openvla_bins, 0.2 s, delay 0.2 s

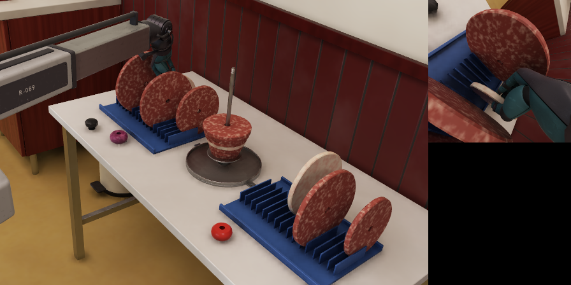R -155 -202 1747, 43 82 38, -49 -14 86, 10, tips 16 36 122, 21 61 122, 4 61 122, -13 59 119, -27 59 108. Base. Camera 886, 7 -85 -52

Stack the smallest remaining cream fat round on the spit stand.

129 113 117 145 115 137 0 128 128 128 128 128 128 128 128 128 128 128 128 128 128 128 128 128 128
